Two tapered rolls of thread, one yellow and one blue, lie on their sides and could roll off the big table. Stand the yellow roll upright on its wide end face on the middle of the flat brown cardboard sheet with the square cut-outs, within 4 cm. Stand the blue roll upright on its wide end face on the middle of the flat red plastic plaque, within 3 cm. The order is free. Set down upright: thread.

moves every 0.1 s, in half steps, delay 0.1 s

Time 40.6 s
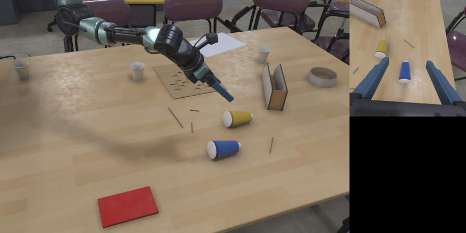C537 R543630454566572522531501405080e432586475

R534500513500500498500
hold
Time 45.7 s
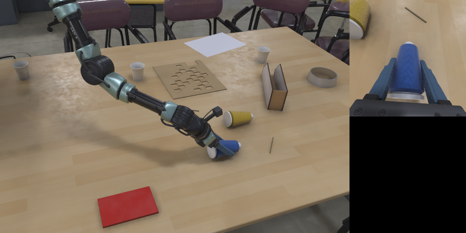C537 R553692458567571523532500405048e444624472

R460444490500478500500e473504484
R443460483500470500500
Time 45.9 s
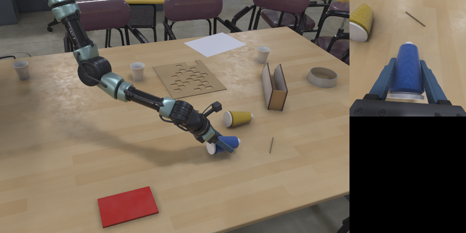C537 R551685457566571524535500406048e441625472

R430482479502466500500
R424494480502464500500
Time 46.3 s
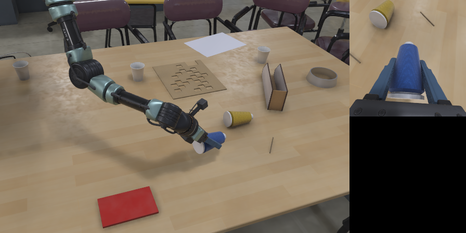C537 R536680453559570540556500417048e435625468

R421502476500462500500
R421506476500464502500
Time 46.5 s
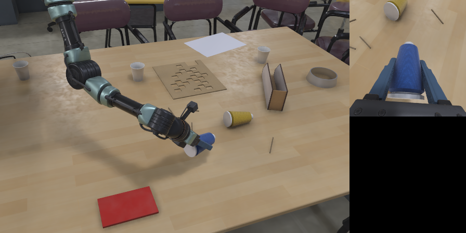C537 R530680451555570545564499423048e434625465

R426512477500466502500
R440530481500472500500
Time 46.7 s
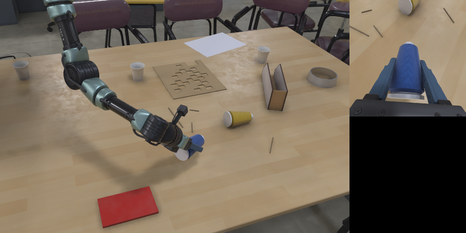C537 R519680448546571554576500435048e433623462

R457548487500480500500
R477544494
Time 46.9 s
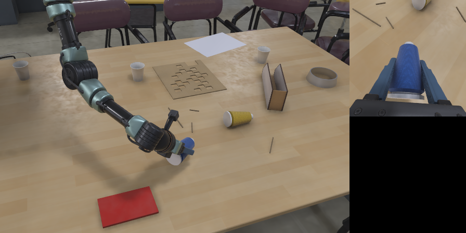C537 R513682446541571558582500442048e434621459

R491530495
R498524498
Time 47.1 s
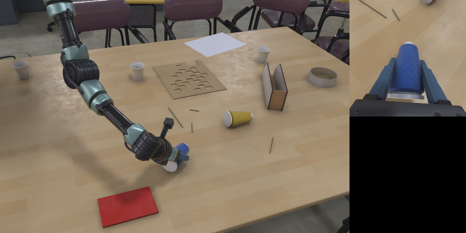C537 R509688445537570561585500448048e435620457

R500520498
hold
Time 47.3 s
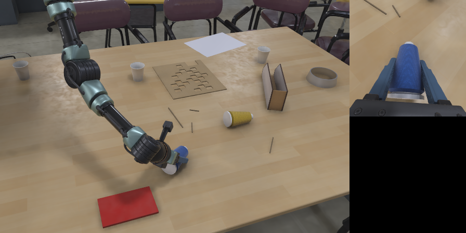C537 R509691445537570560585500448048e436619457

R500502500
hold
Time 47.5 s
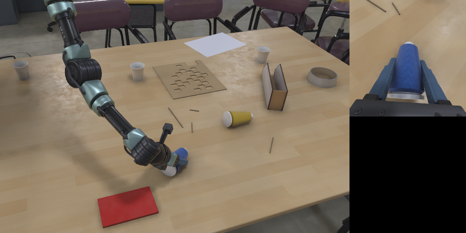C537 R509692445537571560585500448048e437618457

hold
R500500500500500500515
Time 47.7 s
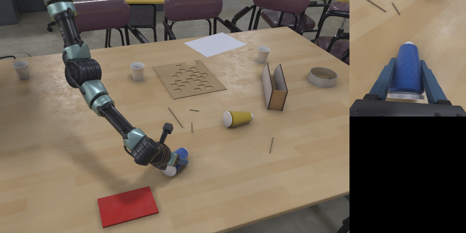C537 R509692445537571560585500448048e437618457

hold
hold
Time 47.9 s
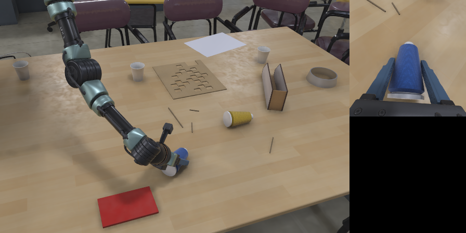C537 R509692445537571560585500448061e437618457

hold
hold
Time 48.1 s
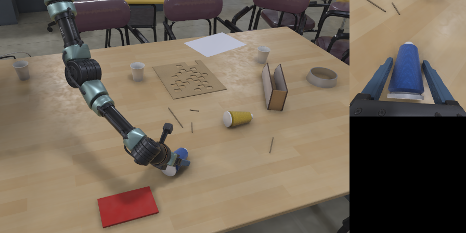C537 R509692445537571560585500448063e437618457

R500502500495498505500
R500502500487498508500e485510504
